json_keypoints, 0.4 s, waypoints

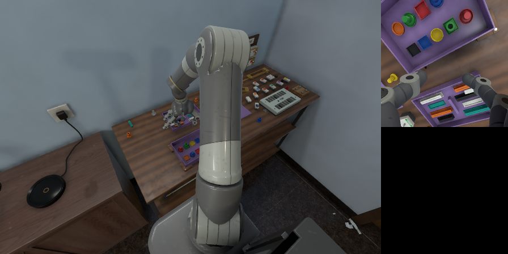R 551 -219 118, -5 -11 -99, 56 82 -11, 59, tips 0 -42 176, 30 123 159, 0 40 178, -30 124 157. Base. Camera 4 114 843, 54 -36 -76, -55 -83 0
{"arm": {"points": [556.2, -206.7, 237.0, 528.4, -251.5, 122.2, 572.6, -187.1, 113.3], "thumb": [0.0, -41.6, 175.7], "index": [30.3, 122.6, 158.9], "middle": [0.0, 40.3, 177.9], "ring": [-30.3, 124.4, 156.9]}, "base": [0.0, 0.0, 0.000]}

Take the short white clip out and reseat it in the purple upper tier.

{"arm": {"points": [632.6, -242.0, 236.0, 617.3, -309.0, 129.6, 641.1, -234.5, 109.9], "thumb": [0.0, -43.1, 175.5], "index": [30.3, 125.6, 155.9], "middle": [0.0, 41.0, 177.8], "ring": [-30.3, 124.0, 157.1]}}
